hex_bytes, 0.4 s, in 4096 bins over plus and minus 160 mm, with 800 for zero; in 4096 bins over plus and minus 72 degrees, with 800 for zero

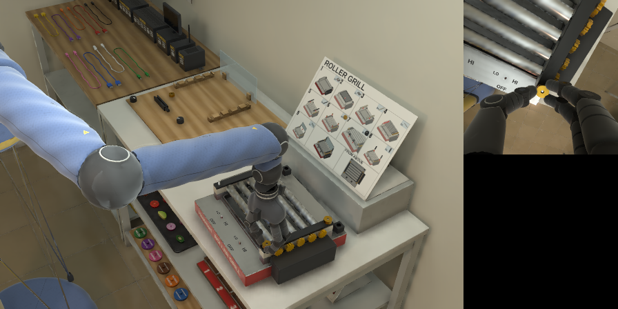R 96 1143 1018, 3 100 -1, 78 -3 -63, 14, tips 0 -18 176, 15 18 177, -15 17 177. Base. Camera 2160, 0 63 78, 100 0 0

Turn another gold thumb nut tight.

8037FF7E98327FA7B1E8B80074384480088982F80088882F800800800
